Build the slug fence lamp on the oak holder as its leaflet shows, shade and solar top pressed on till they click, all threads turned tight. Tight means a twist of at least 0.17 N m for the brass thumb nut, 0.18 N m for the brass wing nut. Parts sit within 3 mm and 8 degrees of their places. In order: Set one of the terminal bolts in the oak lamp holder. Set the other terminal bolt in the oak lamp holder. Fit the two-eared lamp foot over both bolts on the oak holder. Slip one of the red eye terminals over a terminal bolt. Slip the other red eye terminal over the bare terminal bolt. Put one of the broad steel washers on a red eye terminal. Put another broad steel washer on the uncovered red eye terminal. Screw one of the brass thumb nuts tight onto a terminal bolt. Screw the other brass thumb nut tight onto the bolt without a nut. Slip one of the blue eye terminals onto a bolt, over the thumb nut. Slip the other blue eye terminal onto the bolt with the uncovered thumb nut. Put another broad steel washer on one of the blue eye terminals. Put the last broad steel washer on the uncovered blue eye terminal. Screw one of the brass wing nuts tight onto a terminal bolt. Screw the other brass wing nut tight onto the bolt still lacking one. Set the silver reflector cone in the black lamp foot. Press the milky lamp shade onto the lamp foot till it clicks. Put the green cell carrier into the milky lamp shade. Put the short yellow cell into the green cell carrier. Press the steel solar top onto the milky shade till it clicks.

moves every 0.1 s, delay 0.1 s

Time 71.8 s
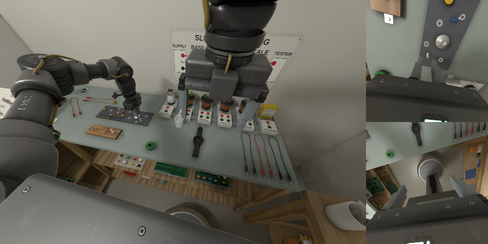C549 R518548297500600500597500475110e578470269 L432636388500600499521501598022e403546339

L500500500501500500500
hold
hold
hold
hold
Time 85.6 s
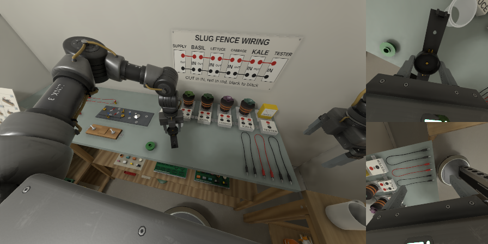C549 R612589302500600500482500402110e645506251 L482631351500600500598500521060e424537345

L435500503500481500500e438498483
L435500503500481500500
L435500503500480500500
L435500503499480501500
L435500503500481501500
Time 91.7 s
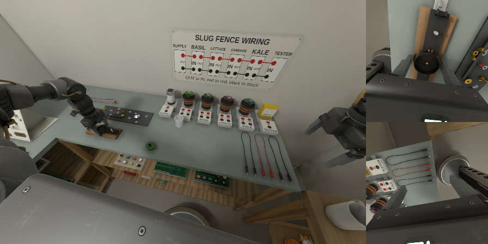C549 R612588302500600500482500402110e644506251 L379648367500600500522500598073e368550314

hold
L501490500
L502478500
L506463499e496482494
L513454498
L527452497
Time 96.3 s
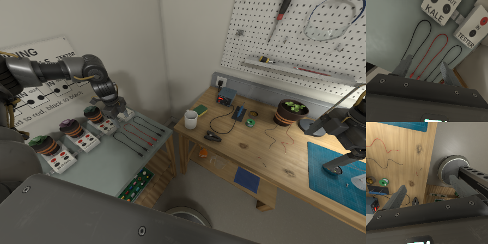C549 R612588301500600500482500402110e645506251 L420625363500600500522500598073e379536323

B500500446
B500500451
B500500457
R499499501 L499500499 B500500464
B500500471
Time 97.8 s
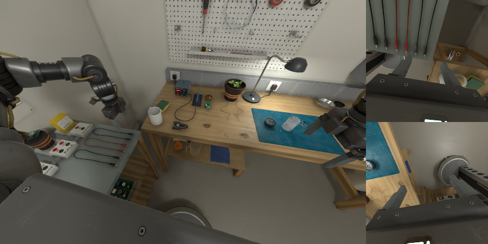C549 R612589302500600500482500402110e644506251 L419625363500600500522500598073e378536323

R499499499 B437503444
R499499499 B437503444
B439503447
B443503449
B451502457
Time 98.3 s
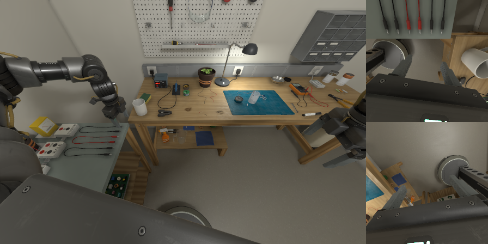C548 R612588302500600501482500402110e645506252 L420624364500600500522500598073e379536324

B461502466
R498501504 B472501476
R498501505 L499502503 B484501487
R499501505 L498502502 B495500498
B500500504
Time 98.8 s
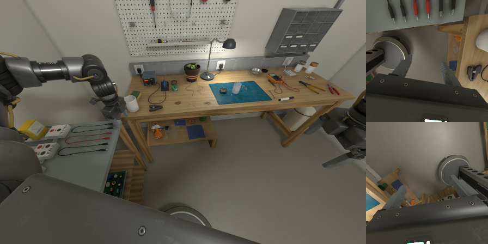C548 R612588302500600501482501402110e645506252 L419624364500600500522499598073e378536324

B501500511
B500500517
B500500523
R499499499 B500500529
L499500500 B500500535
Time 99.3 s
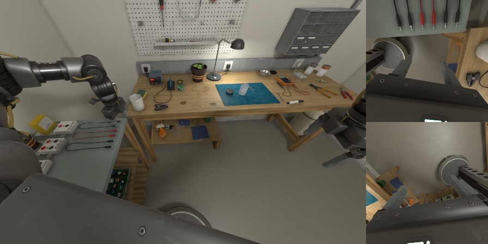C549 R612588302500600500482500402110e644506252 L419625363500600500522500598073e378536323

L499501501 B500500541
R499500501 B500500546
L499500499 B500500551
B500500556
B500501561
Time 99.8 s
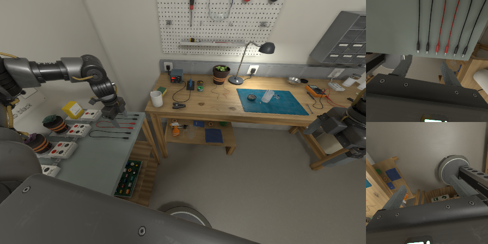C549 R611588302500600500482500402110e644506252 L419625363500600500522500598073e378536323

B500501565
L499500500 B500501568
R499500500 B500501572
B500501576
B500501578
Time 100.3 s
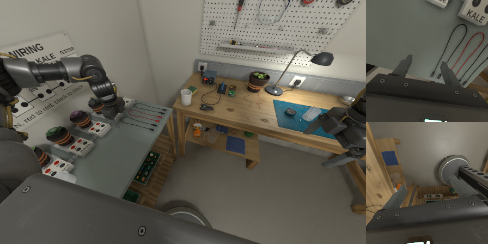C549 R611588302500600500482500402110e644506252 L419625363500600500522500598073e378536322

B500501581
B499501582
B499501583
R500499500 B500501584
B500501585
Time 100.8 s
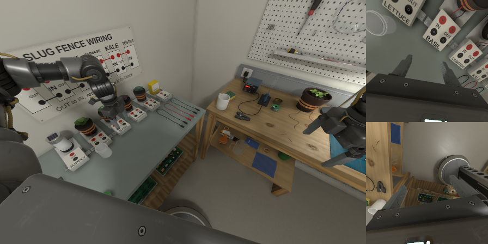C549 R611588302500600500482500402110e644506252 L419625363500600500522500598073e378536323

B499501585
B499501585
B500501584
B500501583
B499501580
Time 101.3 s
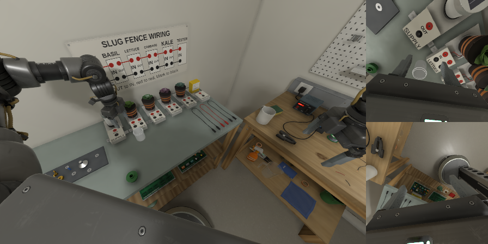C549 R611588302500600500482500402110e644506252 L419625363500600500522500598073e378536322

B499501578
B499501577
B499501574
R500500499 B499501569
B500501565
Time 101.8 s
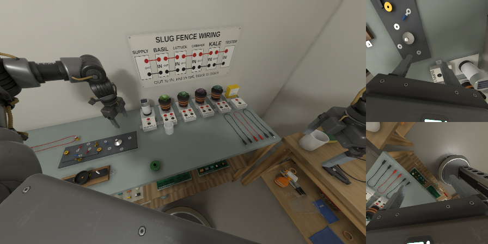C549 R611588302500600500482500402110e644506252 L419625363500600500522500598073e378536322

B500501560
B499501556
B499501551
L501499499 B499501548
R500500499 B499501542
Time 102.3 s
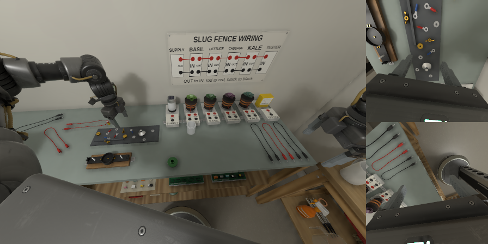C549 R611588302500600500482500402110e644506252 L419625363500600500522500598073e378536322

B499501537
R501500499 B499501530
L501500500 B500501524
B500501519
L501500501 B499501512
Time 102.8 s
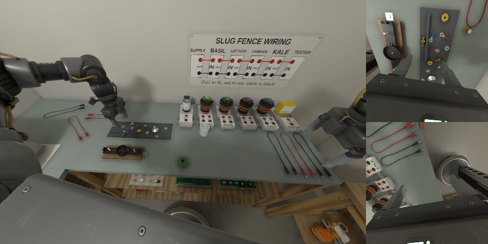C549 R612588302500600500482500402110e644506252 L419625363500600500522500598073e378536323

R501500499 L501500501 B499501505
hold
R501500499
hold
L500500500
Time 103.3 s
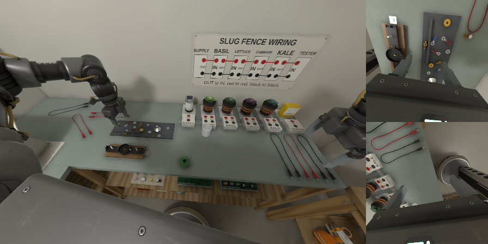C549 R612588302500600500482500402110e644506251 L419625363500600500522500598073e378536323

hold
hold
hold
L499501504500493500460 B500500500
L497504509500485500460
L494508516500475500460
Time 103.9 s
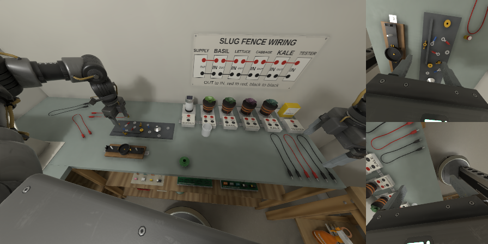C549 R612588302500600500482500402110e644506252 L419625365500600500512500599071e379537324

L491511522500466500460
L490513526500459500464
L491514526500457500500
L492515524500456500500e514510512
L493517520500456500500e512510510
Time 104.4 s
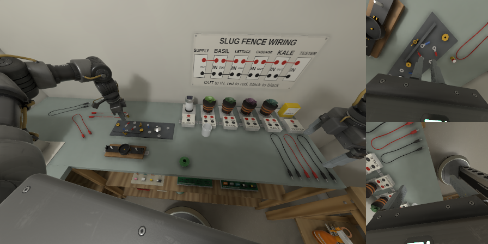C549 R612588302500600500482500402110e645506251 L414632377500600499447501585020e384542329

L493519517501461500500
L494521514501470501500
L496520510500483500500
L498519506500494500500
L499512502
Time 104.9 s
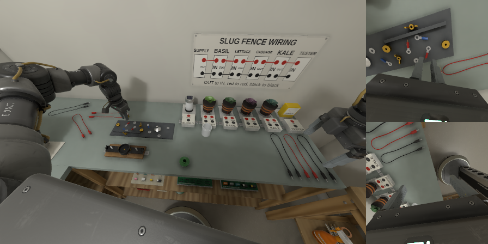C549 R612588302500600500482500402110e645506251 L412642383500600499415500553020e389549332

hold
hold
hold
hold
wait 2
L501510498
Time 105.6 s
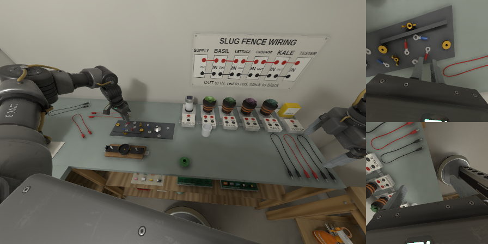C549 R612588302500600500482500402110e644506251 L412643383500600500416500554020e389549332

L501520497500501500500
L501522498
L500516500
L500508500
hold
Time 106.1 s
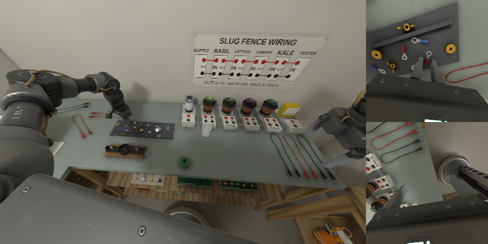C549 R612588302500600500482500402110e645506251 L412651383500600500416500555020e390554333

hold
L500500500500500500480
hold
hold
hold
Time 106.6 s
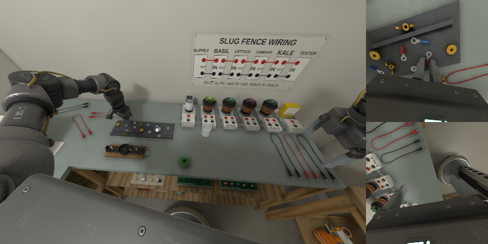C549 R612588302500600500482500402110e644506251 L412651383500600500416500555006e390554333

hold
hold
L500497499
L500492498
L500485495500503500500
L501479490500506500500
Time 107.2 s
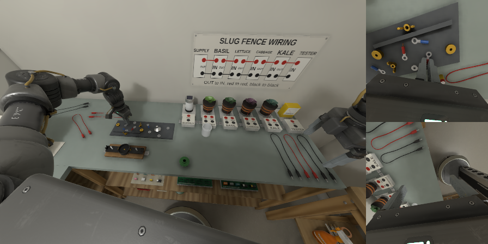C549 R612588302500600500482500402110e644506251 L412648382500600500417500556006e389552332

L501474480500512500500
L501472470500518500500e476479482
L501475458500526500500
L501480449499532500500
L501488443499536500500
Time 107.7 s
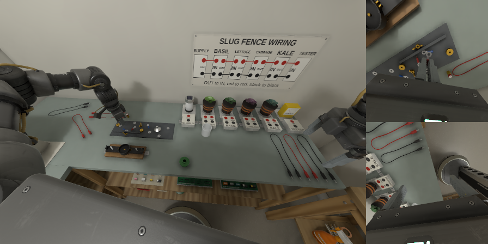C549 R612589302500600500482500402110e644506252 L413637365500600501442499582006e376545322

L501493440499538500500
L502499442499536500500
L502501449499531500500
L501503459499525500500
L501504470499519500500
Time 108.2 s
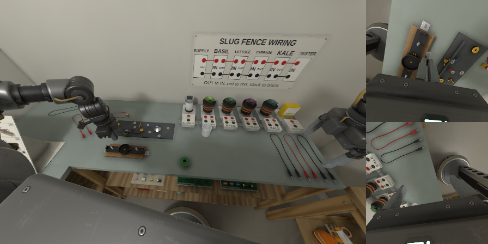C549 R612589302500600500482500402110e645506252 L413635339500600501496499600006e365546310

L501504482499511500500
L501504491500506500500
L500502497
hold
hold
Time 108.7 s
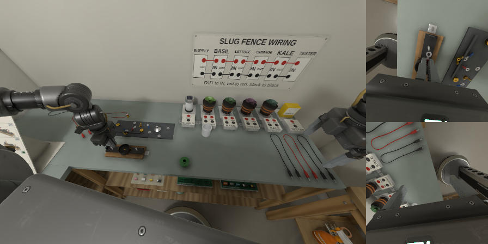C549 R612589302500600500482500402110e645506251 L413637333500600500507500600006e363547308

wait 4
L499501500
L498502500500501500500
L497504499e498497498
L496505499499501499500e498498497
L497505500e499502498
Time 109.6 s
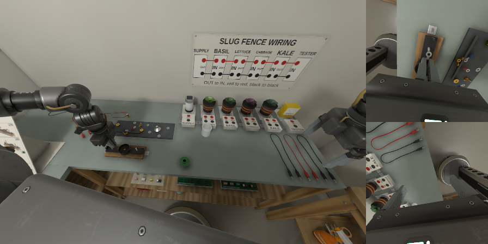C549 R612588302500600500482500402110e644506251 L412638333500600500508500600006e363547307

L498505500e501502500
L499505500e501501501
L500505500e501502501
L500506500
L500505500
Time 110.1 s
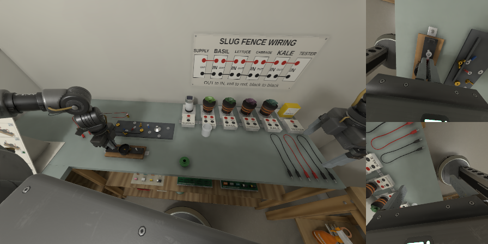C549 R612588302500600500482500402110e644506251 L412641333501600499509501600006e363548307

L500505500
L500506499
L500506500
L500505500
L500505500
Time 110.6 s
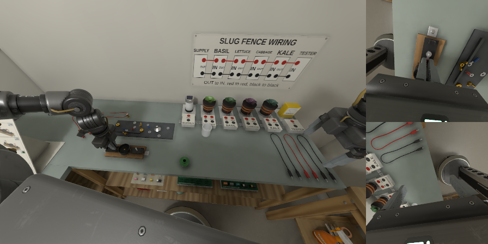C549 R612588302500600500482500402110e644506251 L412643333501600499508500600006e363549308

L500506500
L500506500
L500505500
L500504500
hold
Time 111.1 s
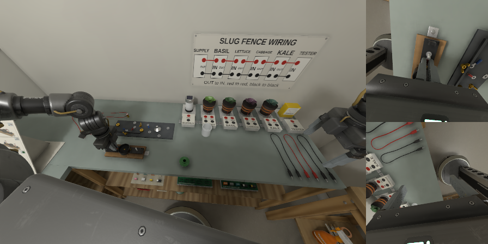C549 R612588302500600500482500402110e644506251 L412646333501600499509500600006e364550308

hold
L500500500500500500510
L500500500500500500508
hold
hold
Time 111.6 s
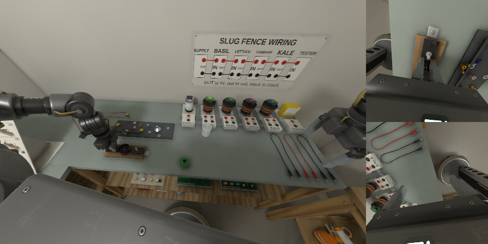C549 R612588302500600500482500402110e644506251 L412646333500600500509500600014e364550308

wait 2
L500490500
L501480502500503500506
L503477509500515500500
L505482516500529500500
L507489526500540500500e513490516
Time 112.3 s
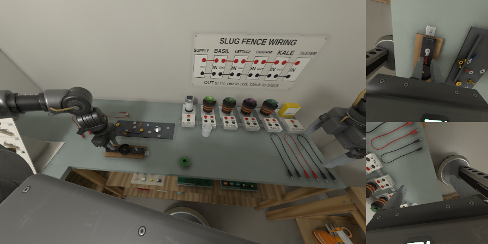C549 R612588302500600500482500402110e645506252 L413639336501600500522500598020e364547309

L509494533500545501500e518491522
L510497536500548501500e520491524
L510499534500549500500e519494521
L510499533500548500500e519494520
L509500533501548500500e520495519
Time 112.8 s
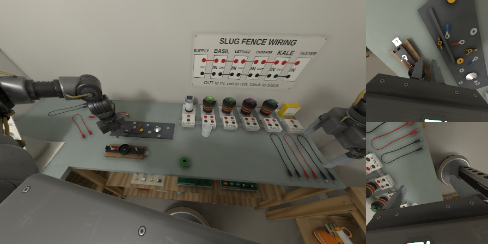C549 R612588302500600500482500402110e644506251 L417637352500600499585501552020e374543320

L510500534501548500500e523494520
L510502535500549500500e524494520
L509503531500546500500
L507507524500541500500
L503513514501526500500
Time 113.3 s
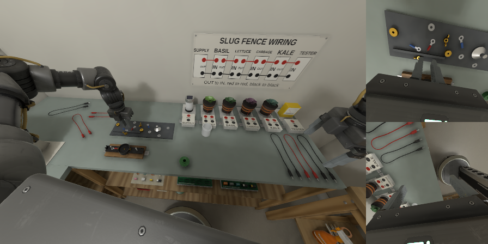C549 R612588302500600500482500402110e644506251 L422638368500600499596500473020e386541330

L502517507
L500513502501502500500
hold
L500500500500500500500
hold
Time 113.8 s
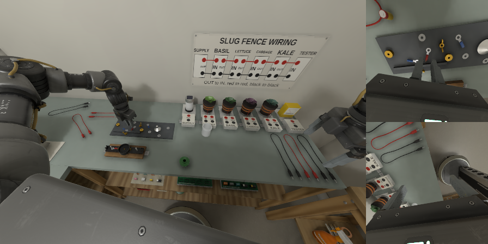C549 R612588302500600500482500402110e645506251 L423643371500600500591500458020e388544331

hold
hold
hold
L500510499
L500520499500499500500
L500522499
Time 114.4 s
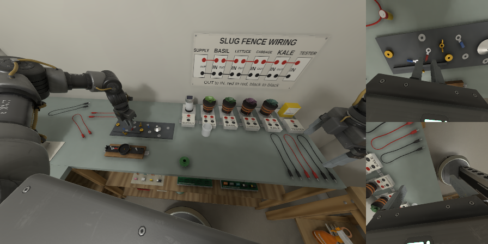C549 R612588302500600500482500402110e644506251 L423645371500600500591500458020e388546332

L499516500
L499509500
hold
hold
hold
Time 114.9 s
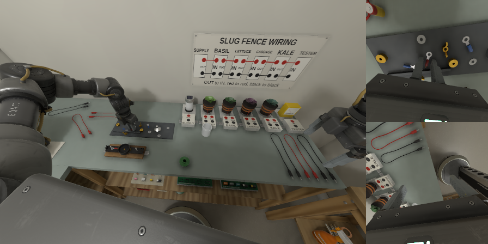C549 R612588302500600500482500402110e644506251 L422651371500600500591500458020e389549332

L500500500500500500480
hold
hold
hold
hold
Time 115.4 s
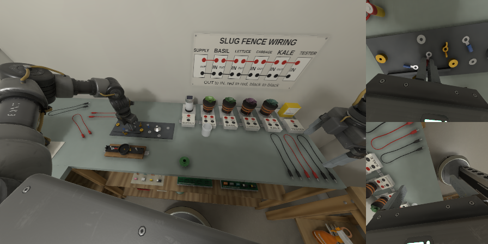C549 R612588302500600500482500402110e644506251 L422651371500600500591500458006e389549332

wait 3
L501496499
L501492498
L501485496500502500500
L502479492500506500500
L505474485500512500500
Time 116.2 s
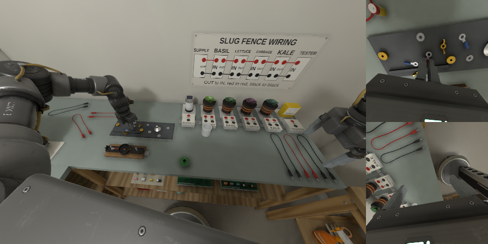C549 R612588302500600500482500402110e644506251 L423646369500600500589500455006e387546331

L508472477500519500500e490480491
L510475468499528500500e489481490
L511481461499536500500e488484489
L513489455499541500500
L515494452499544500500
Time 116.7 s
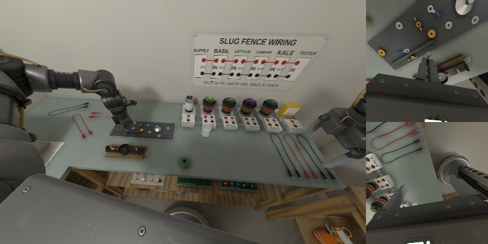C549 R612588302500600500482500402110e644506251 L428635353500600500556501417006e382538326

L515498453499542500500
L513501457500537500500
L510504466500530500500
L507504475499522500500
L504504486499513500500e503498503
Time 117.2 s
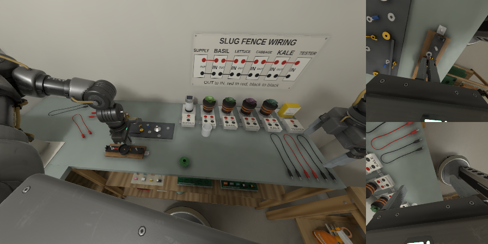C549 R612588302500600500482500402110e644506252 L434636334499600500499500400006e381538326

L502503493499507500500e502499502
L501502497500503500500e501500501
hold
hold
hold
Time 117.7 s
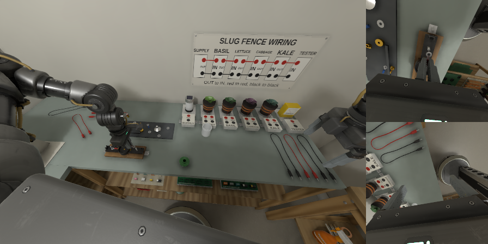C549 R612588302500600500482500402110e644506251 L435637332500600500492500400006e382538326

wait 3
L501500500
L502502500
L503504500
L503505500
L503505500
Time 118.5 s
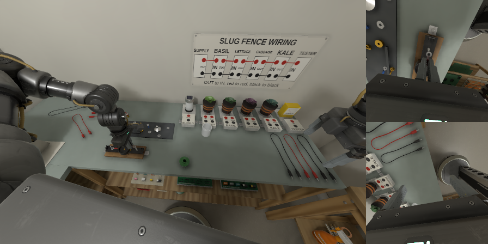C549 R612588302500600500482500402110e644506251 L436638332499600500492500400006e383539327

L502505500
L500505500e498509500
L500505500e496512499
L499505500
L499506500
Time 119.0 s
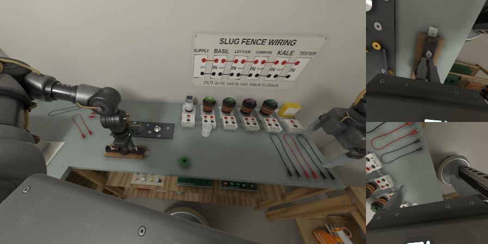C549 R612588302500600500482500402110e645506251 L436641332500600500493500400006e383543328

L500505500
L501506499
L500505499
L500505500
L500505500500500499500
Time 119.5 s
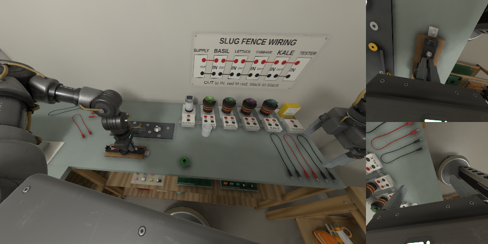C549 R612588302500600500482500402110e644506251 L436643332499600500493500400006e383545328

L500506500
L500506500
L500506500
L500504500
hold
